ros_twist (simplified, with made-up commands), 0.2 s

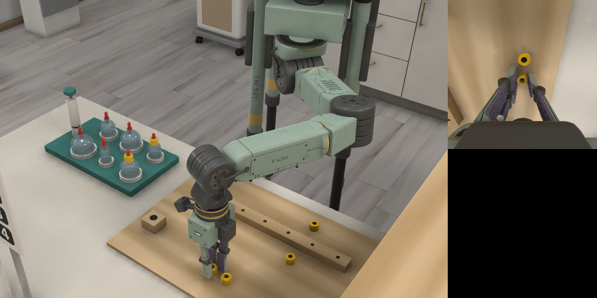R 827 -55 32, 0 0 -100, 94 -34 0, 19. Camera 1576 190 883, -78 -23 -58, -28 96 0

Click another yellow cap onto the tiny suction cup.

twist: {linear: {x: -0.017, y: -0.046, z: 0.074}, angular: {x: 0.00, y: 0.00, z: 0.00}}
gripper: {position: 0.000}
